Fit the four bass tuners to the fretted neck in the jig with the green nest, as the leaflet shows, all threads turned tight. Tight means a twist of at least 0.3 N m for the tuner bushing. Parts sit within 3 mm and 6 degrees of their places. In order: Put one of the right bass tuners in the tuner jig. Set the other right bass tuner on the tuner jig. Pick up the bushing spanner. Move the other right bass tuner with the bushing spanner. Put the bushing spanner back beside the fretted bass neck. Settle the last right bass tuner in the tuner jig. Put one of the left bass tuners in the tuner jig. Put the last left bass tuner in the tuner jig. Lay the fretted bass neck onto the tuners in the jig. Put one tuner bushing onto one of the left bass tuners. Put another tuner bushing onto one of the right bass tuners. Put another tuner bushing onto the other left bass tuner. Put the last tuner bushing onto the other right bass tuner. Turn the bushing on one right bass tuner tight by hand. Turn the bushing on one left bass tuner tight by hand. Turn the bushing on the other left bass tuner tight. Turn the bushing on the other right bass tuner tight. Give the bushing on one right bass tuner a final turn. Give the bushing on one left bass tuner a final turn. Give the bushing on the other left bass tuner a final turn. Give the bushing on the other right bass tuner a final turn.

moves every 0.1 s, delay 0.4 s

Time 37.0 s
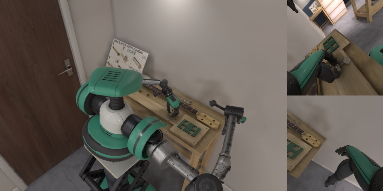C541 R611700414500600500568500573096t515488623i521606624m504606625r487607622l472604602e559679324 L550751488500600500432500573022t515472624i523434625m506435625r490460561l479461555e454704520

hold
Lt502473490r500499498l500499498
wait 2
L500481499m500513494r499498499l500499499
L502463496
L512455483500499499500
L523463467500498500500e529481492
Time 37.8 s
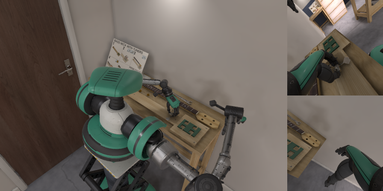C541 R611700414500600500568500573096t515488623i521606624m504606625r487607622l472604602e559679324 L550751488500600500432500573022t515472624i523434626m506435625r490459556l478459551e454704520

L533476453500497500500e539484484
L538489447500497500500e544489477
L540498443500497500500
L539503444500496500500
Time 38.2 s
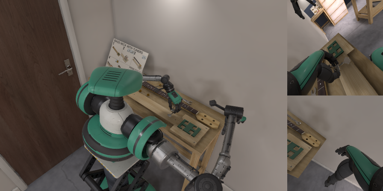C541 R611700414500600500568500573096t515488623i521606624m504606625r487607622l472604602e559679324 L555736481501600500431501573022t514472624i524435625m507435625r490457556l478458550e459698519

L534512451
L526523461500497499500
L515531478
L506530492e503511492
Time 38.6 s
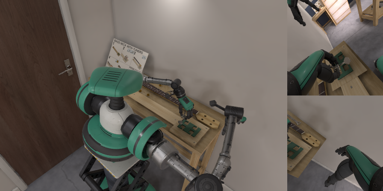C541 R611700414500600500568500573096t515488623i521606624m504606625r487607622l472604602e559679324 L570734459499600500428500569022t514472624i524435625m507435625r490457556l478458550e477695508

L501522500
L499511501
hold
hold
